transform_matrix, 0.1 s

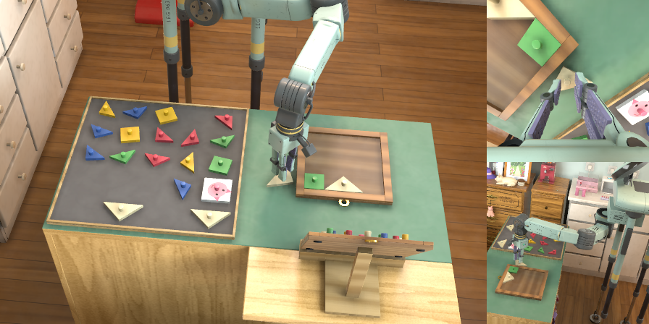R 694 249 785, 0 0 -100, 71 -71 0, 24. Base. Camera 1782 208 2022, -66 -4 -75, -9 100 3
matrix: 0.709 0.705 -0.002 0.694 0.705 -0.709 0.000 0.249 -0.001 -0.001 -1.000 0.785; gripper: 0.024
base: 0.000 0.000 0.000

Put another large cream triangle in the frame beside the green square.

matrix: 0.703 0.711 -0.002 0.694 0.711 -0.703 0.001 0.249 -0.001 -0.002 -1.000 0.774; gripper: 0.000
